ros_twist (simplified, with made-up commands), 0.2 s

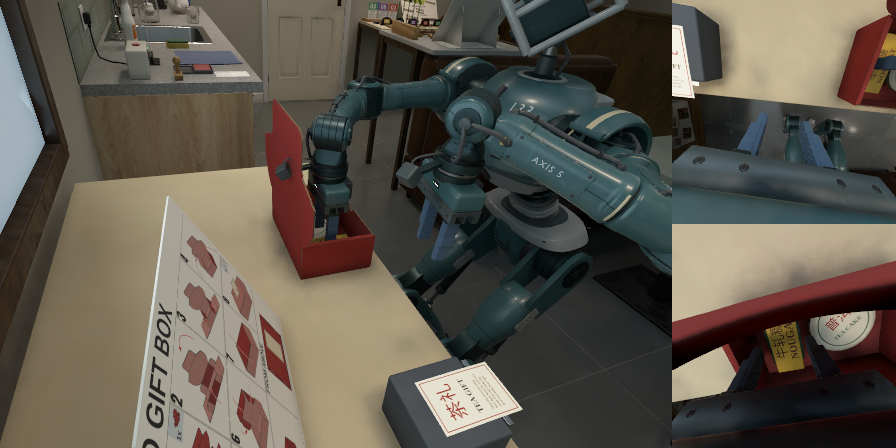R 532 57 865, 0 1 -100, -1 -100 -1, 58. L 431 268 967, 4 -4 -100, -10 -99 4, 45. Base. Camera 787 700 1334, -33 -77 -54, -93 35 8

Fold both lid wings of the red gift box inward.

right_twist: {linear: {x: -0.019, y: -0.083, z: 0.238}, angular: {x: 0.01, y: 0.01, z: 0.57}}
right_gripper: {position: 0.055}
left_twist: {linear: {x: 0.111, y: -0.024, z: 0.040}, angular: {x: -0.38, y: -0.36, z: -0.92}}
left_gripper: {position: 0.045}
cmd_vel: {linear: {x: 0.000, y: 0.000}, angular: {z: 0.00}}
